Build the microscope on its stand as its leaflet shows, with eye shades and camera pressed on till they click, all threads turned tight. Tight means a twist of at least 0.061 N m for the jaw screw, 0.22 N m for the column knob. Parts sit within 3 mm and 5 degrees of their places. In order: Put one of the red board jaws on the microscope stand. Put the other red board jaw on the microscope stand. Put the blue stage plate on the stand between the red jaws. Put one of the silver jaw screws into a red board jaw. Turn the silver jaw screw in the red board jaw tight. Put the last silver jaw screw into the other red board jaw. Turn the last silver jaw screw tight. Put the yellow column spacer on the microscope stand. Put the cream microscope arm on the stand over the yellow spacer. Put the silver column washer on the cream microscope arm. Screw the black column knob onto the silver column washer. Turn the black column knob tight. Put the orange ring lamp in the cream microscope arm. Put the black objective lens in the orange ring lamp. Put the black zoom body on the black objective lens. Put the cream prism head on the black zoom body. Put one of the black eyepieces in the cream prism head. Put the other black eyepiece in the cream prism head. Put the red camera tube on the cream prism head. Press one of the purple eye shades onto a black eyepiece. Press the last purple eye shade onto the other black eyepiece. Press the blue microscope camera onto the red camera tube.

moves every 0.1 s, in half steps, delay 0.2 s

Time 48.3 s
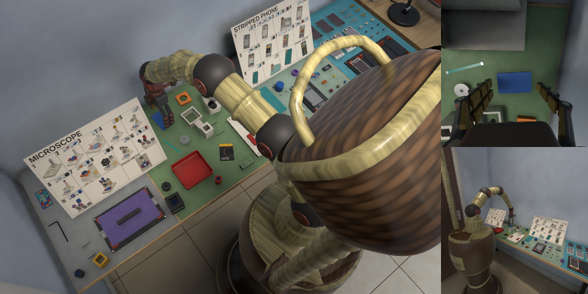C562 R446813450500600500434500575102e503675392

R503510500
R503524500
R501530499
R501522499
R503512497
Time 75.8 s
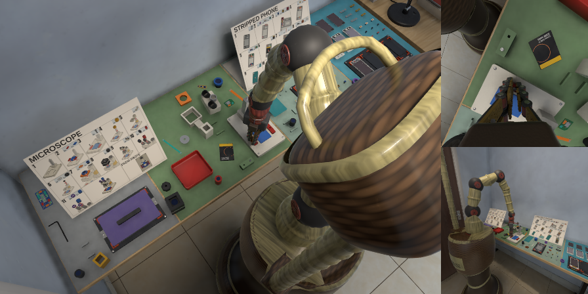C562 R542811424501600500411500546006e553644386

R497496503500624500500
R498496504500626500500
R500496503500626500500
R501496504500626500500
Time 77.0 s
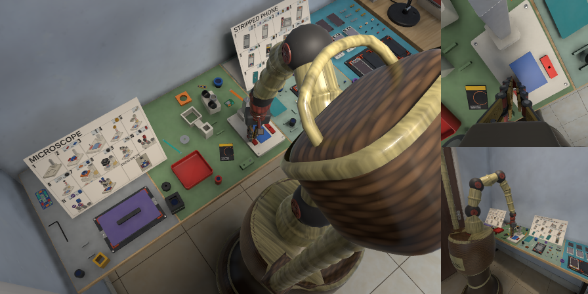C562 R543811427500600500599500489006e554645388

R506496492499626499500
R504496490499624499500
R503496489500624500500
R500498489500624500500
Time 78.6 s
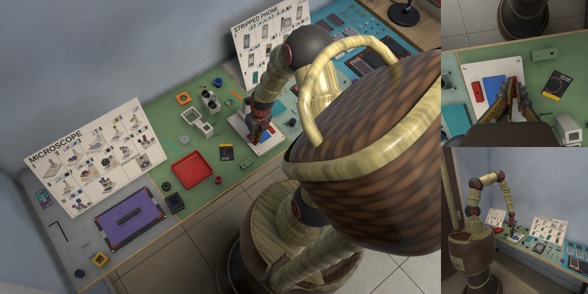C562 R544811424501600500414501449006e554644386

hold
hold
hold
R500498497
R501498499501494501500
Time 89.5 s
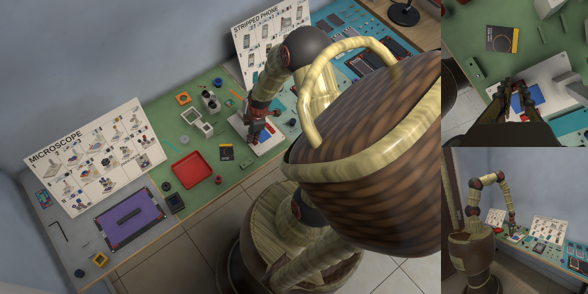C562 R541811425500600500467500595015e553645386

R506498494501374501500
R506498494500378500500
R504498496501414499500
R501498499500462500500
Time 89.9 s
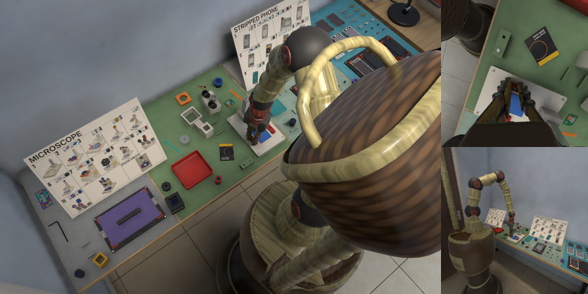C562 R543811423500600500403500524015e554645386

hold
hold
R501496499500500500485
hold
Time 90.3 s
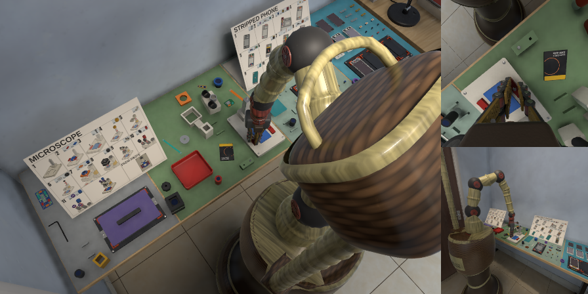C562 R543812423500600500400500497015e554645386

hold
R500498497
hold
hold
hold
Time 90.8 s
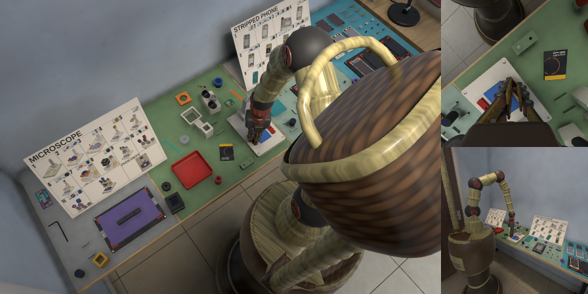C562 R543812424500600500400500497008e554645386

hold
R500498497501504499500
R497498497500540500500
R494498497500588500500
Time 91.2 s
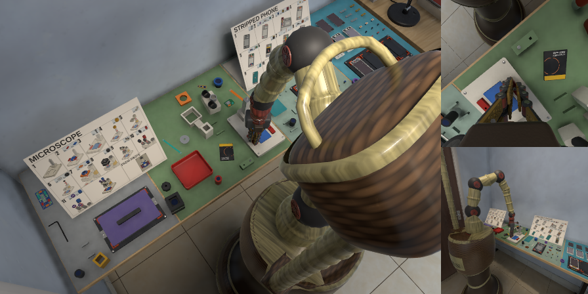C562 R543812424500600500400500497007e554645386

R493498498500618500500
R493498501500624500500
R494498503500624500500
R494498503500624500500
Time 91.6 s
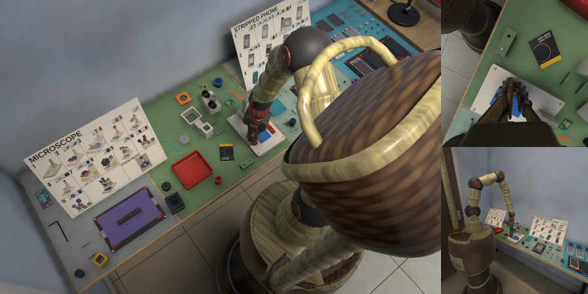C562 R542812424500600500411500546006e553645386

R496498504501626501500
R498498504501626501500
R498498504500626500500
R501498504500624500500
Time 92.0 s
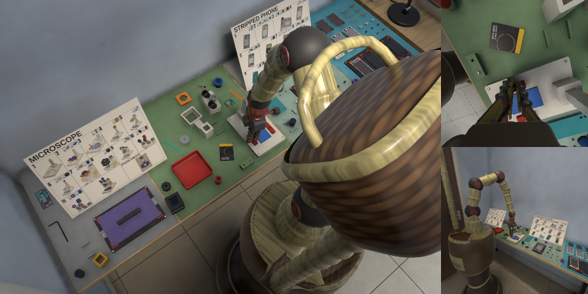C562 R541812425500600500491500600006e553645386

R503498503500624500500
R503498503500624500500
R504498502501626499500
R506496500501626499500
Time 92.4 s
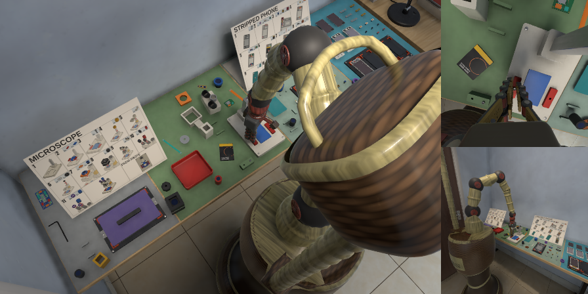C562 R542812426500600500571500570006e553646387

R507498499500624500500
R506498497501624501500
R506498494501626499500
R506498494501626499500
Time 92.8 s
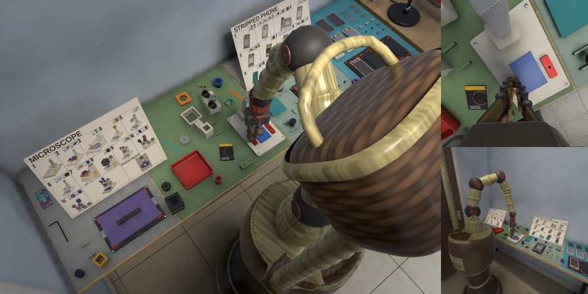C562 R543812427500600500599500489006e554646387

R504498493500624500500
R503498492500624500500
R502498490500624500500
R502498490500626500500
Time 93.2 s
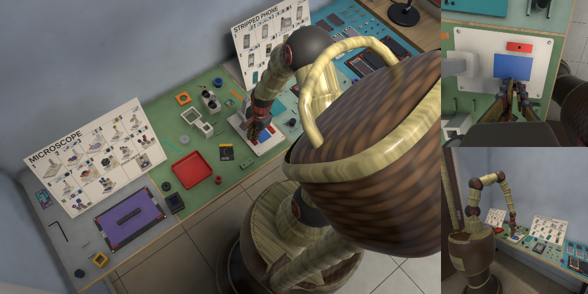C562 R544812426500600500555500416006e555645387

R499498490500626500500
R497498489500624500500
R496498490500624500500
R495498491500622500500
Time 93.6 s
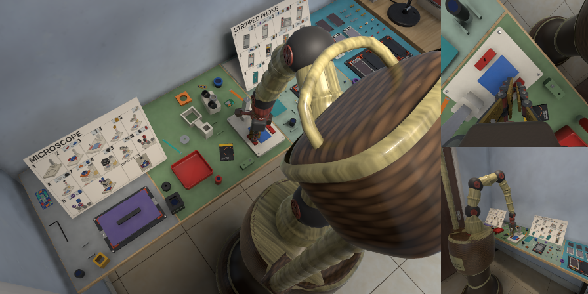C562 R544812425500600500469500405006e555645386

R496498493500586500500
hold
hold
R500498497500500500500
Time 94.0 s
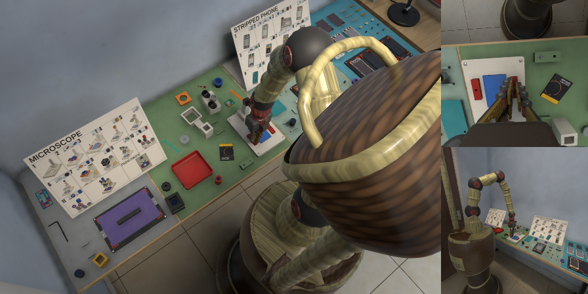C562 R544812424500600500416500445006e554645386

hold
hold
R500498497500500500510
R500498497500500500508
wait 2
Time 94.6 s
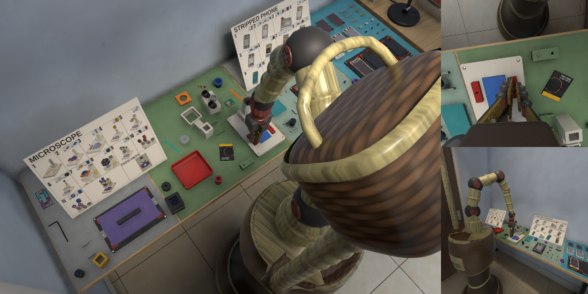C562 R544812424500600500414500448006e554645386

hold
R500498497
R500498497500496500500
R501496501500460500500
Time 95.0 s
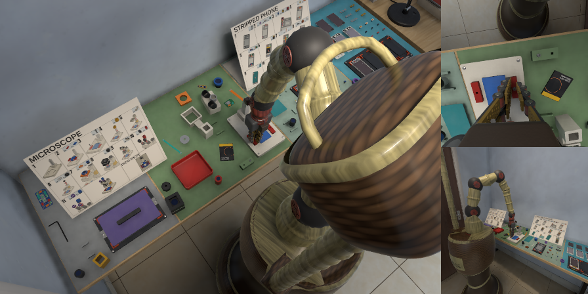C562 R544812424500600500414500448014e554645386

R504496504500412500500
R503494506500384500500
R504496504500376500500
R501496504500374500500
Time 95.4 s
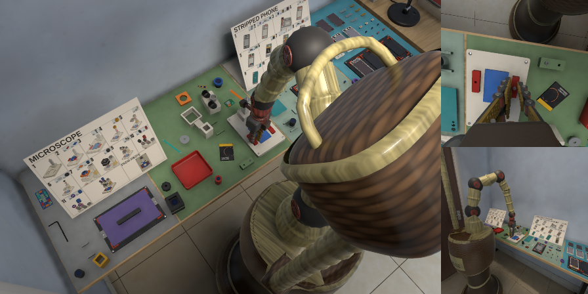C562 R544812425500600500450500413014e554645386

R501498504499374501500
R498496504499376501500
R498496504500376500500
R497496503501374501500
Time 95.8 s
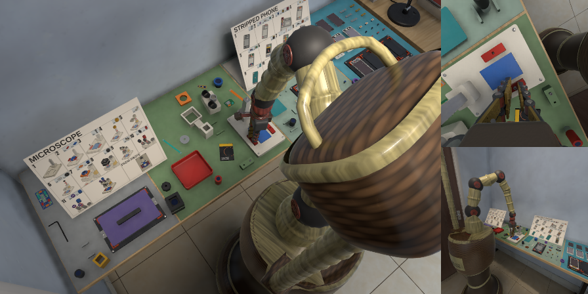C562 R544811426500600500536500407014e555645387

R496498501500374500500
R494498500500376500500
R493498498500376500500
R493496498501376501500
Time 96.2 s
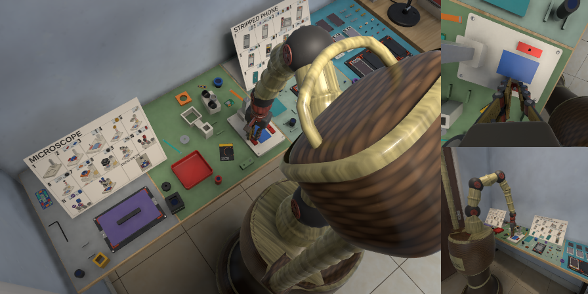C562 R543811427500600500591500459014e555645387

R494496497501374501500
R494496494500374500500
R494498494500376500500
R496498493500376500500
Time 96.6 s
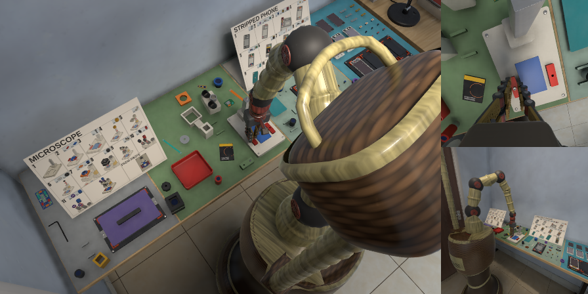C562 R542811427500600500584500554014e554645387

R497498491500376500500
R499496490500374500500
R500496492501374501500
R500496492501376501500
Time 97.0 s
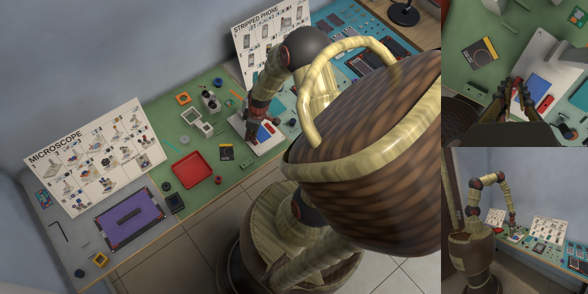C562 R541812426500600500523500597014e553645387

R503496492500376500500
R504496493500374500500
R504498493500374500500
R506498494500376500500
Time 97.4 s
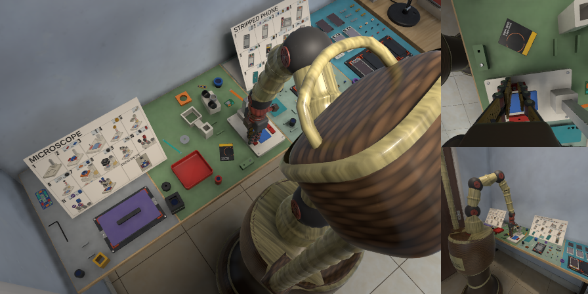C562 R542811424500600500430500572014e553645386

R507498496500378500500
R506498497501414501500
R503498497501462501500
R500498497
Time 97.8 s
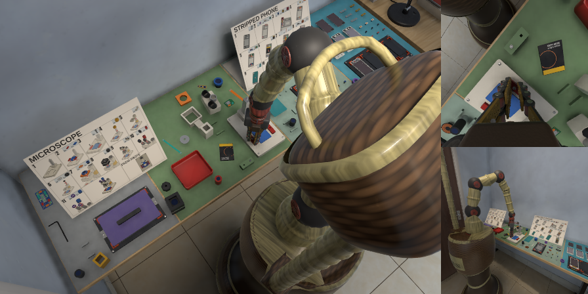C562 R543812424500600500400500501014e554645386

hold
hold
R500498497
R500498494
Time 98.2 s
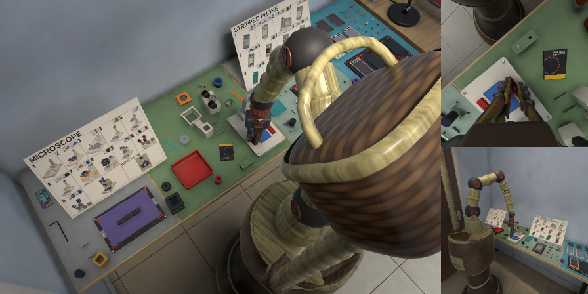C562 R543812424500600500400500498014e554645386

R500498494500500500500
hold
hold
R500498497500500500486
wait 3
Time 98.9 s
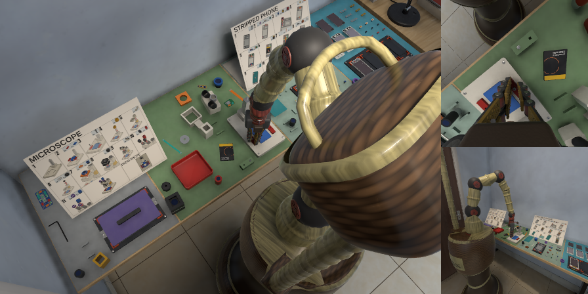C562 R543812423500600500400500498014e554645386

hold
hold
hold
hold
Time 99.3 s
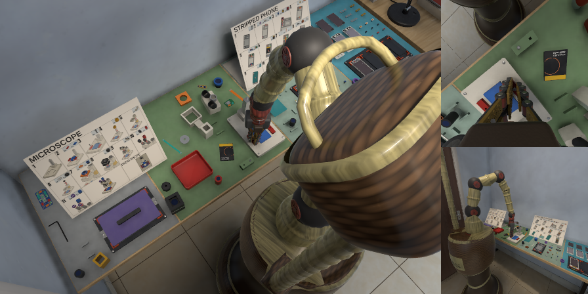C562 R543812423500600500400500498008e554645386

hold
hold
R499496499500518500500
R496496498500564500500
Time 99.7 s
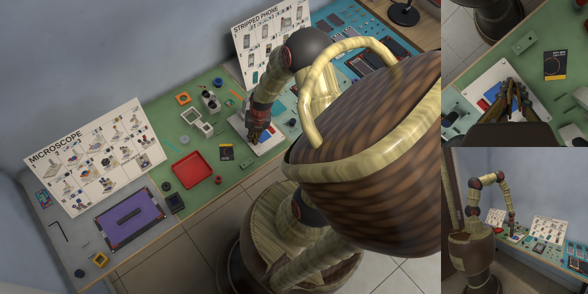C562 R543812423500600500400500498007e554645386

R494496500500604500500
R493496501500622500500
R494496503500624500500
R496496504500626500500
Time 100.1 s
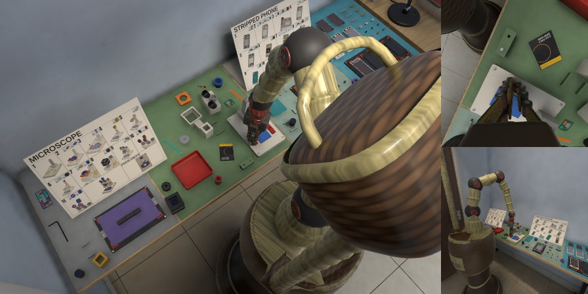C562 R542812424500600500417500556007e553645386

R498496504500626500500
R498496504500626500500
R501496504500624500500
R503496503500626500500
